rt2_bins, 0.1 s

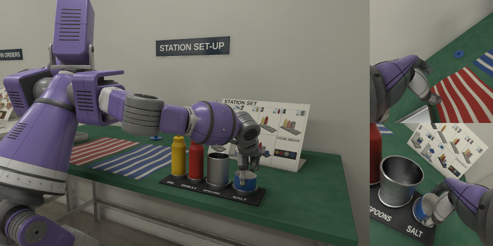R 233 -640 56, 0 0 -100, 100 0 0, 65, tips 14 6 124, 24 86 126, 6 85 125, -10 42 56. L 448 209 237, 0 0 -100, -100 0 0, 70, tips 15 -4 125, 24 -88 126, 6 -89 126, -10 -40 66. Base. Camera -585 -844 402, 87 46 -19, 47 -88 0

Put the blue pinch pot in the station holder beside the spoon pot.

0 128 128 128 128 128 128 121 127 121 128 128 131 128 128 131 128 128 128 128 128 128 128 128 128 128 70 128 128 128 128 128 128 128 128 128 128 128 128 128 128 128
